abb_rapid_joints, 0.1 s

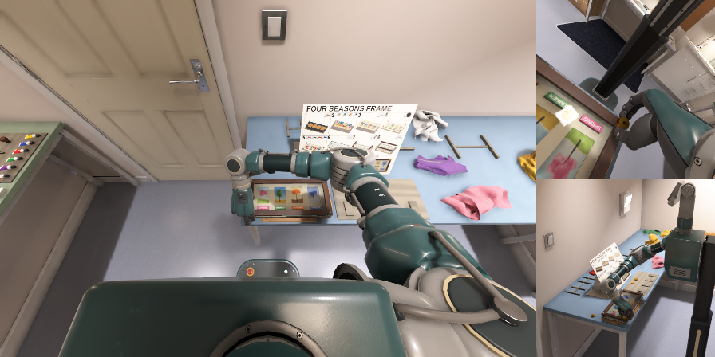R joints 58 11 -95 84 93 -88 -110, 325 68 831, 1 0 -100, -100 -7 -1, 22, tips 19 30 123, 23 64 124, 6 69 126, -10 43 56, -22 41 51. Torso joints 793. Base. Head 0 62. Camera 119 -3 1496, 47 0 -88, 0 -100 0
MoveAbsJ [57.6,10.6,-95.0,83.9,93.3,-88.4,-110.4], vmax, fine, tool0;
g_MoveTo 21.6;
Set_thumb [19.5,29.9,123.2];
Set_index [23.4,63.7,123.7];
Set_middle [6.4,69.4,125.5];
Set_ring [-10.4,42.6,56.2];
Set_little [-21.8,41.4,51.1];
Set_torso [793.5];
Set_base [0.0,0.0,0.0];
Set_head [0.0,61.9];

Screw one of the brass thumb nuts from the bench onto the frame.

MoveAbsJ [61.1,3.0,-101.7,80.7,91.0,-96.7,-129.1], vmax, fine, tool0;
g_MoveTo 19.2;
Set_thumb [16.3,31.4,122.9];
Set_index [23.4,62.6,123.6];
Set_middle [6.4,69.6,125.4];
Set_ring [-10.5,42.2,56.3];
Set_little [-21.3,41.3,51.2];
Set_base [0.0,0.1,0.0];
